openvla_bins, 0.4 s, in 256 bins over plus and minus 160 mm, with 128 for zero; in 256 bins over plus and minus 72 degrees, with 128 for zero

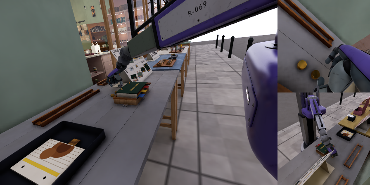R -150 -34 807, 12 92 39, -92 -4 38, 20, tips 17 21 105, 17 75 105, 6 37 86, -9 32 78, -18 32 71. Base. Camera 1107, -12 -91 -39

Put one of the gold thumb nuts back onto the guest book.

129 133 130 128 128 128 45 128 128 128 128 128 129 128 128 128 128 128 128 128 128 128 128 128 128
